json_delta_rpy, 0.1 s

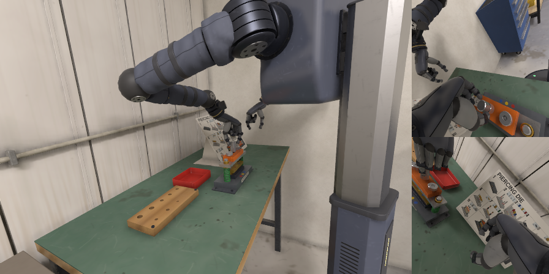R 431 -251 1014, -1 -4 -100, 76 65 -3, 25, tips 15 19 124, 15 75 125, 7 44 74, -10 41 66, -21 39 60. L 352 1 995, 0 0 -100, 26 97 0, 19, tips 15 -24 124, 15 -71 125, 6 -43 74, -10 -40 66, -21 -39 59. Base. Camera -240 598 1206, 78 -59 -21, -62 -78 -8

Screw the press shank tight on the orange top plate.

{"left": {"rotation": {"roll": -0.1, "pitch": -0.2, "yaw": 3.3}}}
